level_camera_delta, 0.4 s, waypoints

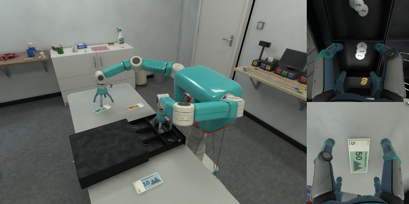R -389 753 1230, 0 100 -1, 3 -1 -100, 126, tips 0 -73 123, 73 0 123, 0 73 123, -73 0 123. L 69 763 927, 1 100 2, -28 2 -96, 97, tips 0 56 124, 53 0 125, 0 -54 125, -55 0 125. Base. Camera 824, 1 52 85, 100 -2 0

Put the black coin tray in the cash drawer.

R500500500t500500500i500500500m500500500r500500500 L500500500500501501482t500488499i494500499m500506499r512500499 B500500500
